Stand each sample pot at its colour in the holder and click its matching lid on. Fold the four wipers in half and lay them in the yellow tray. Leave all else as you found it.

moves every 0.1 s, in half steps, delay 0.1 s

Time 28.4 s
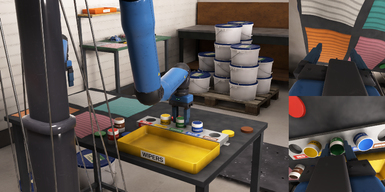C517 R536648619500600500580500440045e500588548 L391625713500600500579500439094e400581635

hold
R500500500500500500517
hold
hold
hold
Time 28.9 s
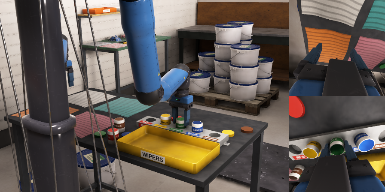C517 R536648619500600500580500440055e500588548 L391625713500600500579500439094e400581635

hold
hold
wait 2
R500490498
R500478498
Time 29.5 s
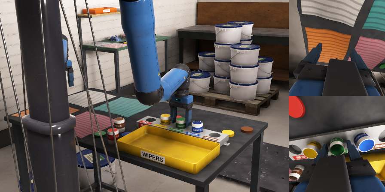C517 R536648619500600500580500440062e500588548 L391625713500600500579500439094e400581635

R498462500
R494448501
R472448504
R447458508
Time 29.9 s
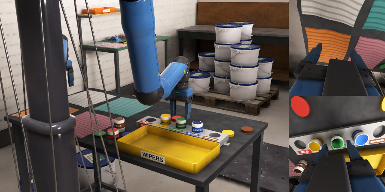C517 R535639619500600500580500440062e500588548 L391625713500600500579500439094e400581635

R430476510
R421492512
R417500511
R417500511
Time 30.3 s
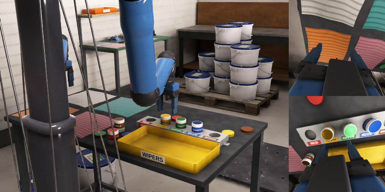C517 R521634621500600500580500440062e497589546 L390625713500600500579500439094e400581635

R417500511
R417500511
R417500511
R417500513
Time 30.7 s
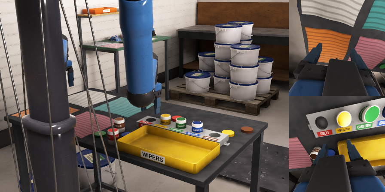C517 R500635624500600500580499440062e493589546 L391625713500600500579500439094e400581635

R417500513
R417498511
R417498511
R421502512
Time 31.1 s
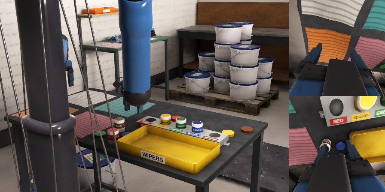C517 R482634626500600500580499440062e490589548 L391625713500600500579500439094e400581635

R434510509
R449518506
R470522503
R489520502
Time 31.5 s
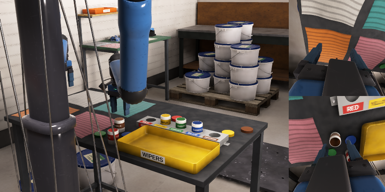C517 R468637628500600500580500440062e486588551 L390625713500600500579500439094e400581635

hold
hold
R500500498
hold
